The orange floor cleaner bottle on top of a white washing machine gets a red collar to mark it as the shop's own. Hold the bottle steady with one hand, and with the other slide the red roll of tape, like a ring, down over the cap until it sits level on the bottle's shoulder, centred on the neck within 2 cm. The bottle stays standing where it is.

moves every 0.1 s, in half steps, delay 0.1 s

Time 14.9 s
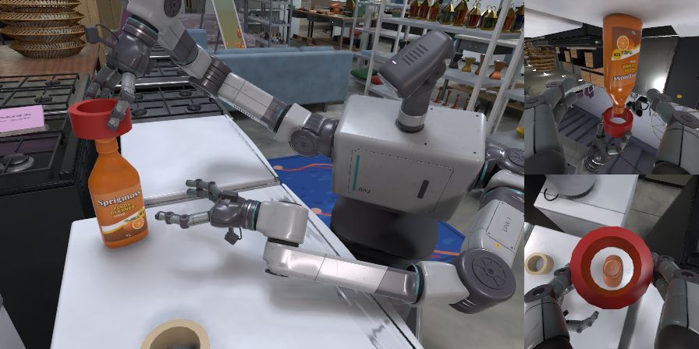C530 R428556400457582463435500576095t500442646i512555647m488555647e464562499 L459603396404502529471498404100t500559645i512442646m488442646e605622364

hold
R501500502
L501502504500500500500
hold
L499500503e502492495
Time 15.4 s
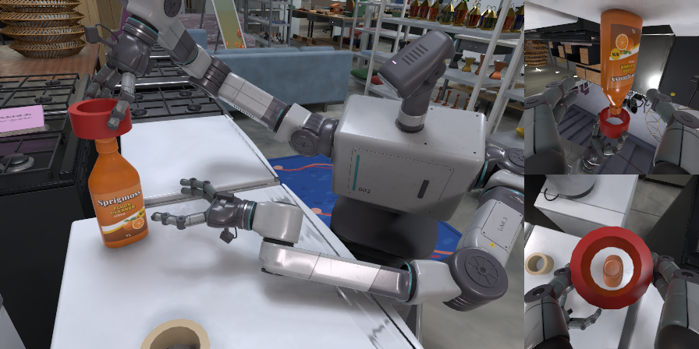C530 R428556400457582463435500576095t500442646i512555647m488555647e464562499 L458603396404500526474500404100t500559645i512442646m488442646e604622365

Le503482490
Le505480490
Le503484492
hold
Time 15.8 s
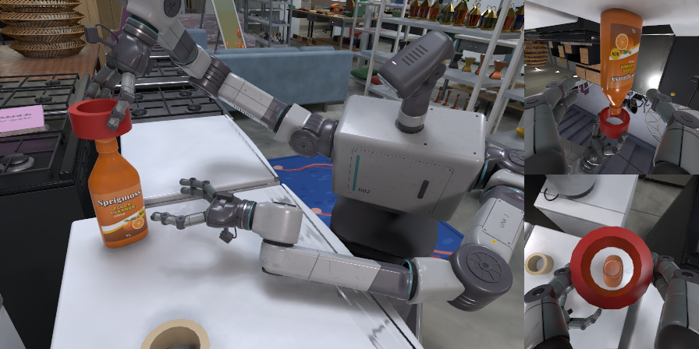C530 R428556400457582463435500576095t500442646i512555647m488555647e464562498 L457603396404500526474500404100t500559645i512442646m488442646e604620364

Le504492494
hold
hold
hold
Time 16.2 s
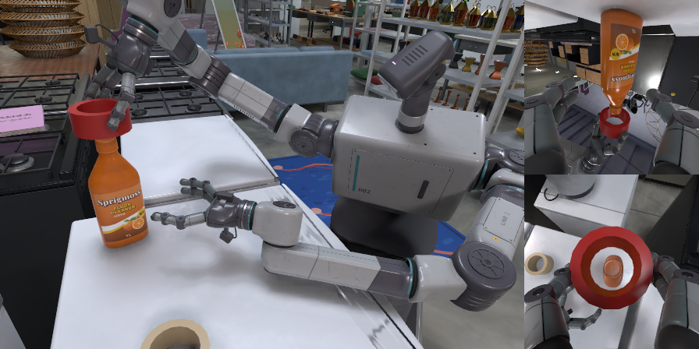C530 R428556400457582463435500576095t500442646i512555647m488555647e464562498 L457603396404500526474500404100t500559645i512442646m488442646e605618363

L479502508500498500500t500492500i500506500m500506500e485494512
L458506514499498498500t500487500i500512500m500512500
L443508520499496496500t500495501i500502501m500502501
L443506518t500495501i500504501m500504501
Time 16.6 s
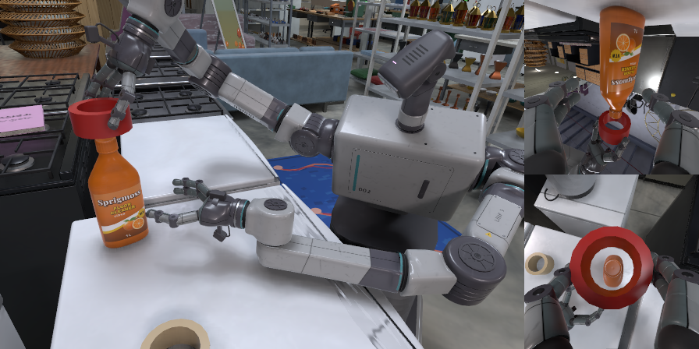C530 R428556400456582463435500576095t500442646i512555647m488555647e464561499 L452603397403501526474500403085t500551645i512449646m488449646e602617365

L448504516499496498500t500505500i500503500m500503500
L456500513t500498500i500504500m500504500
L467492508500496500500i500504500m500504500
L477498507499498498500t500496500i500504500m500504500e483486517
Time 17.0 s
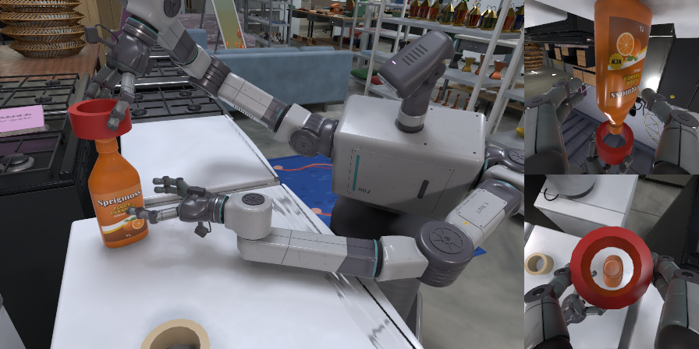C530 R428556400457582463435500576095t500442646i512555647m488555647e464562498 L442604400403502524476500403083t500551646i512451647m488451647e592615375

L487506505t500497500e493488505
L493508505t500497500e498496501
Lt500499500i500502500m500502500
Lt500490499i500509499m500509499
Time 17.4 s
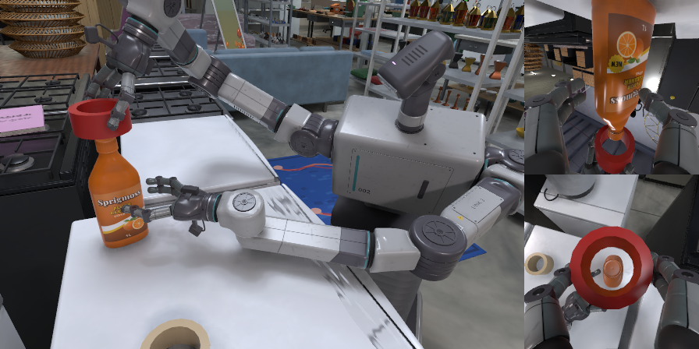C530 R428556400457582463435500576095t500442646i512555647m488555647e464562498 L439604401403503523477500403076t500548646i512454647m488454647e590613377

Lt500499500i500501500m500501500
Lt500495500i500505500m500505500
Lt500493500i500508500m500508500
Lt500489500i500512500m500512500
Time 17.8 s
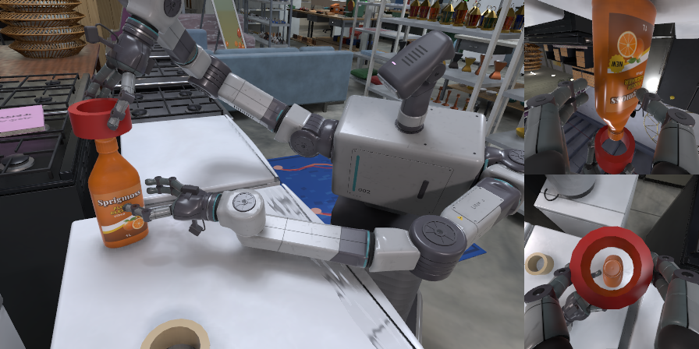C530 R428556400457582463435500576095t500442646i512555647m488555647e464562498 L439604401403503523477500403067t500543646i512459647m488459647e590614377

Lt500488500i500512500m500512500
Lt500488500i500512500m500512500
Lt500488500i500511500m500511500
Lt500496499i500502500m500502500
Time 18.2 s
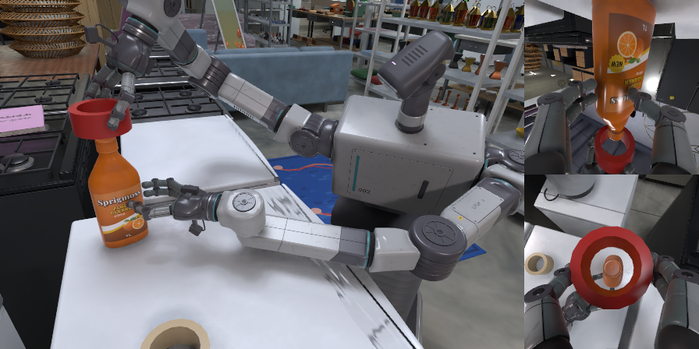C530 R428556400457582463435500576095t500442646i512555647m488555647e464562498 L439604401403503523477500403039t500529646i512473647m488473647e590614377

Lt500499500i500501500m500501500
Lt500499500i500501500
Lt500496499i500503499m500503499
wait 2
Lt500497499i500502500m500503500
Lt500497500
Li500502500
Lt500497500
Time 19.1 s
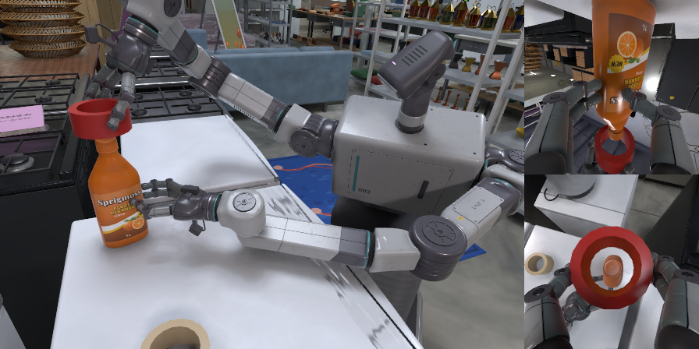C530 R428556400457582463435500576095t500442646i512555647m488555647e464562498 L439604401403503523477500403027t500522645i512478646m488478646e590614377

Lt500496499i500503499m500503499
hold
Lm500504499
R501506502
R501526502500496500500
R499548503500494500500
R497568503500492500500
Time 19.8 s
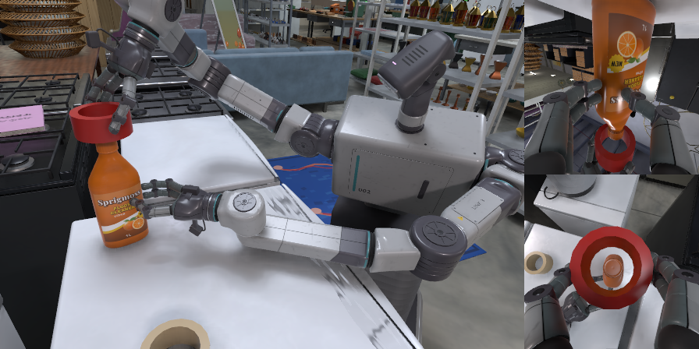C530 R428559400457582462434500575095t500442646i512555647m488555647e464563499 L439604401403503523477500403026t500522645i512479646m488478646e590614377

R497574503500492500500
R499562503500494500500
R499542503500496500500
R501518504
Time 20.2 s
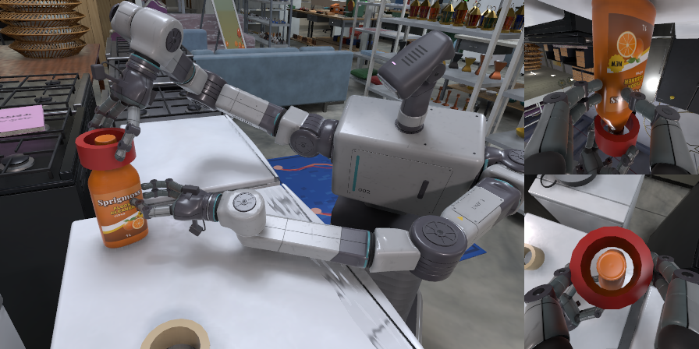C530 R427573400459582460430500572095t500442646i512555647m488555647e461573503 L439604401403503523477500403026t500522645i512479646m488478646e590614377

hold
hold
hold
R501502502
R501508502
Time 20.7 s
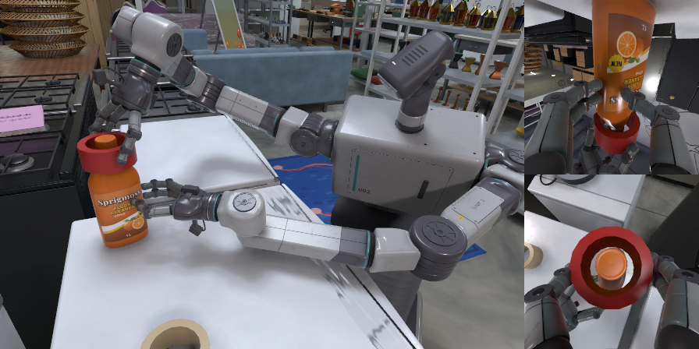C530 R427574400459582460430500571095t500442646i512555647m488555647e461575503 L439604401403503523477500403026t500522645i512479646m488478646e590614377

R500512504
R500510504500506500500
R501506504500510500500
R503502501500512500500
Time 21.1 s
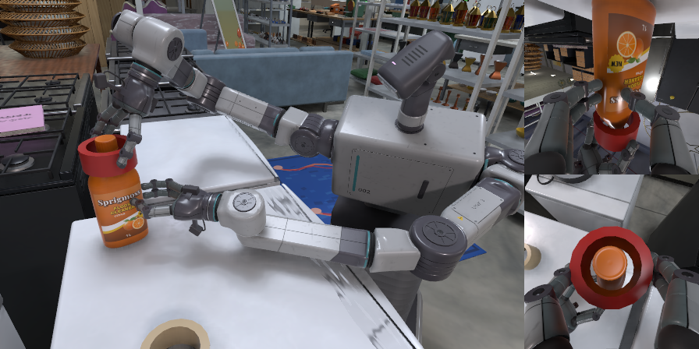C530 R427576401458582461432500573095t500442646i512555647m488555647e460576504 L439604401403503523477500403026t500522645i512479646m488478646e590614377

R503502501500510500500
R501502502500506500500
hold
hold
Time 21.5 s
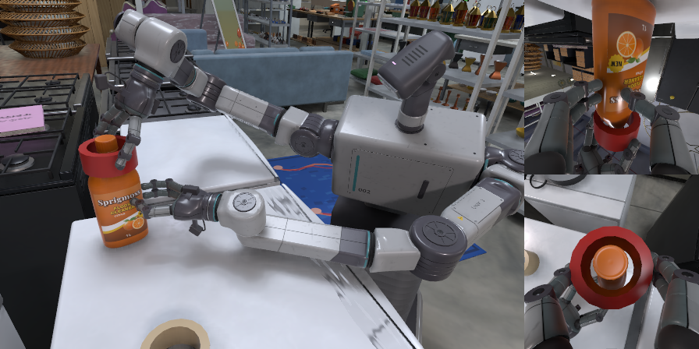C530 R427576401456582464436499577095t500442646i512555647m488555647e461575503 L439604401403503523477500403026t500521645i512479646m488478646e590614377

hold
R501500502500506500500
R503502501500514500500
R503504501500520500500
R503504501500522500500 Li500502500m500503499
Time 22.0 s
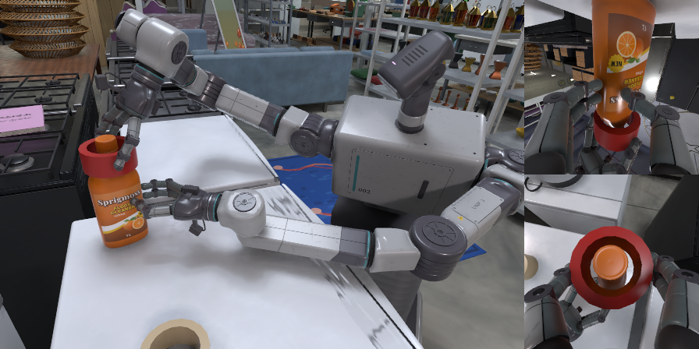C530 R428577400454582467441499581095t500442646i512555647m488555647e461573503 L439604401403503523477500403026t500521645i512479646m488478646e590614377

R501504502500516500500
R501504502500508500500
R499504503
hold
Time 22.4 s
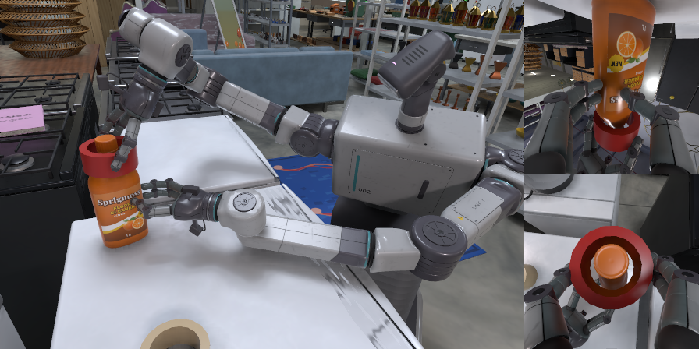C530 R428577400450582471449499586095t500442646i512555647m488555647e461570501 L439604401403503523477500403025t500521645i512480646m488478646e590614377

hold
R499504503500498500500
R499504503499492498500
R500504504499490498500
R500504504500488500500
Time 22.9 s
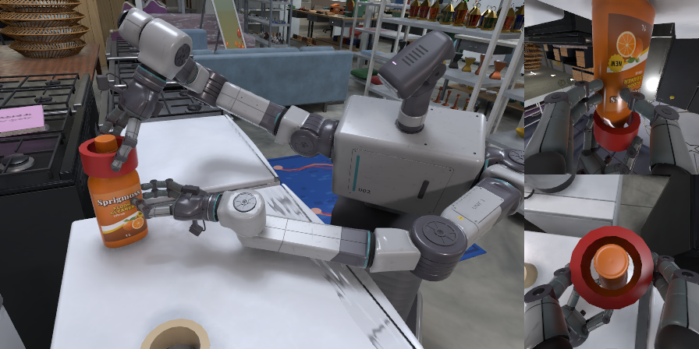C530 R428577400452582469446500584095t500442646i512555647m488555647e461571502 L439604401403503523477500403023t500520645i512480646m488479646e590614377

R499502503
hold
R499502503499498498500
hold
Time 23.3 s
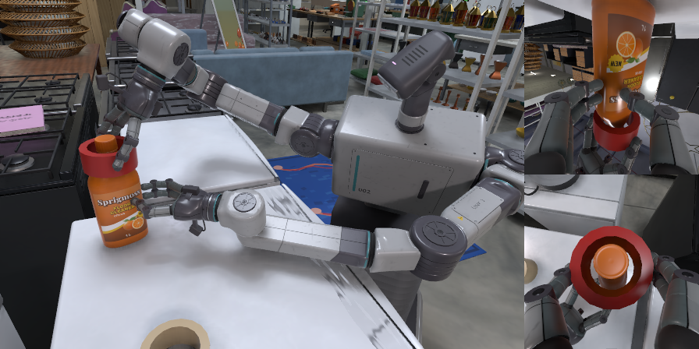C530 R428577400452582468443499582095t500442646i512555647m488555647e461572502 L439604401403503523477500403023t500520644i512480646m488479646e590614377

R501504502t500519500i500483500m500483500
Rt500509501i500493501m500492501
Rt500499500i500500501m500501500
Rt500499500i500501500
Rt500498500i500501500m500502500
R499502503t500498500i500502500m500502500
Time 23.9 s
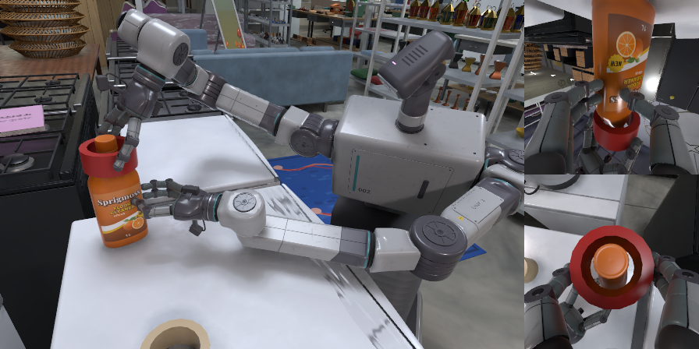C530 R428577400453582467443500582099t500440646i512557647m488557647e461573503 L439604401403503523477500403023t500520644i512480646m488479646e590614377

Rt500496500i500503500m500503500
Rt500492500i500509500m500508500
Rt500494500i500507500
R501500502
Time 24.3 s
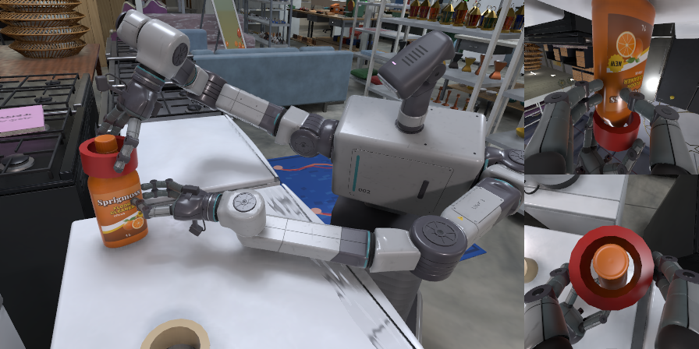C530 R428577400453582467442500582111t500434646i512563647m488562647e461573503 L439604401403503523477500403023t500520644i512480646m488479646e590614377

hold
hold
hold
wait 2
R505488507t500499500i500502500m500502500 L507500502
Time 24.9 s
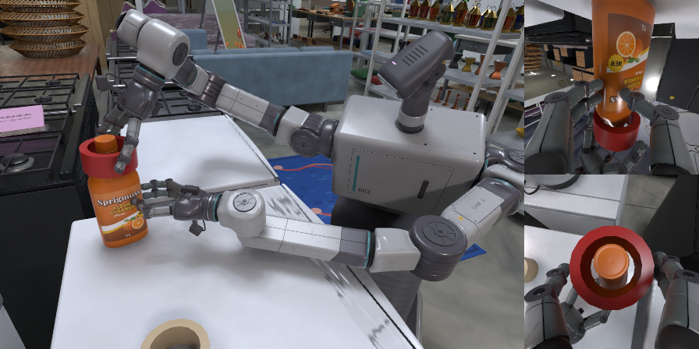C530 R428577400453582467442500582116t500432646i512565647m488565647e461573503 L439604401403503523477500403023t500520644i512480646m488479646e590614377

R511472511t500493500i500508500m500508500 L515500499t500502500i500498500m500499500
R522446517m500508500 L528498496t500510501i500490501m500491501
R530430523 L542496492t500518501i500483501m500484501
R535416525i500502500 L556496489t500517501i500484501m500484501
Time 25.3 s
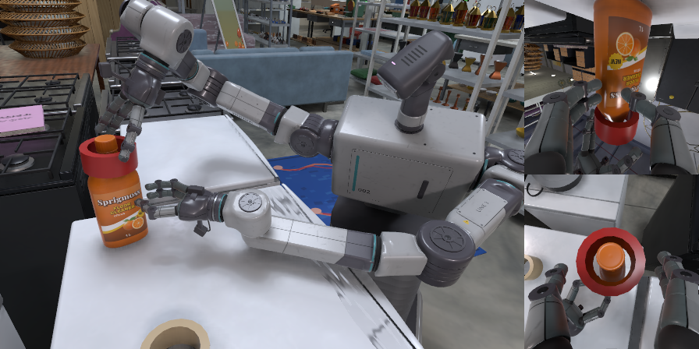C530 R430569403453582467442500582126t500426646i512573647m488573647e462570503 L443604400403503523477500403031t500525645i512476646m488476646e593614374

R536414527t500499500 L564496488i500489500
R531424525 L564496488
R525436520 L557496491
R517458515 L543498494
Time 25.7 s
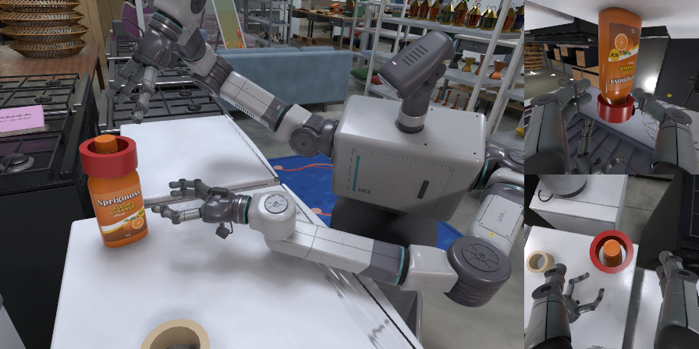C530 R437553407453582467442500582126t500425646i512574647m488574647e466561502 L456602397403503523477500403058t500538646i512463647m488463647e603616364

R511476511 L528498496m500499500
R503490507 L515500499
hold
hold
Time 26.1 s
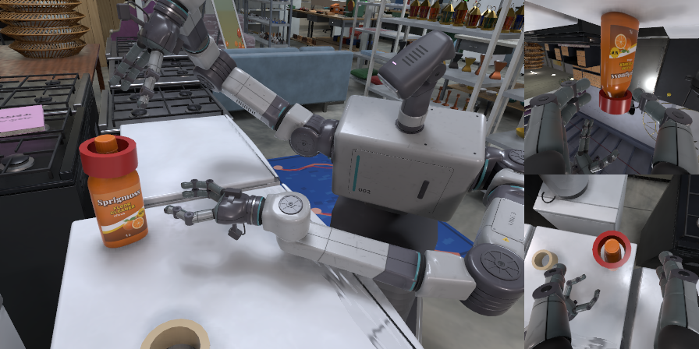C530 R439548409453582467442500582126t500424646i512574647m488574647e468557502 L461602396403503523477500403059t500539646i512462647m488462647e609616359

R499502503
hold
hold
hold
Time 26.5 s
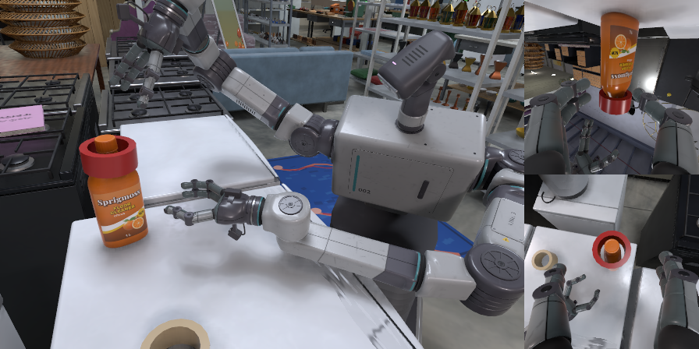C530 R439548409453582467442500582126t500424646i512574647m488574647e468557502 L461602396403503523477500403059t500539646i512462647m488462647e609616359

hold
hold
hold
hold
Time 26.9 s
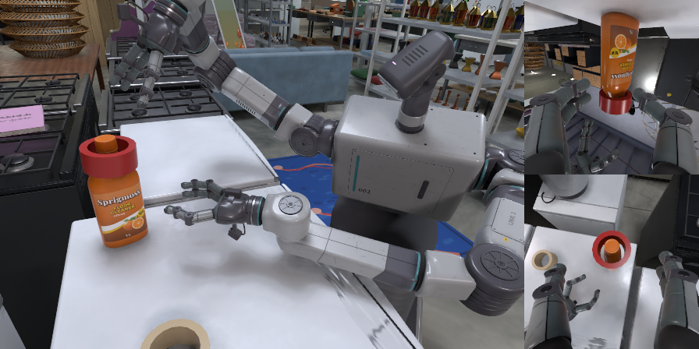C530 R439548409453582467442500582126t500424646i512574647m488574647e468557502 L461602396403503523477500403059t500539646i512462647m488462647e609616359

done
